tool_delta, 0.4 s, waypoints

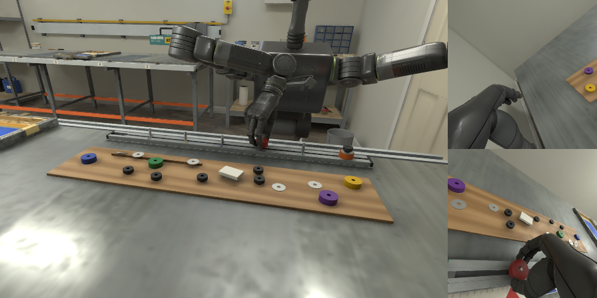R 119 297 702, 0 100 0, -65 0 -76, 31, tips 15 22 124, 24 68 126, 6 68 125, -10 43 56, -22 42 51. L 563 4 580, 0 100 0, 20 0 98, 96, tips 15 12 123, 21 -106 124, 4 -106 125, -13 -107 122, -28 -104 102. Base. Camera 337, 1 42 91, 100 -2 0

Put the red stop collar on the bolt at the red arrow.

R500500510500500500485t500511498i499495499m500494498r500500500l500500500 L500500500 B500500500
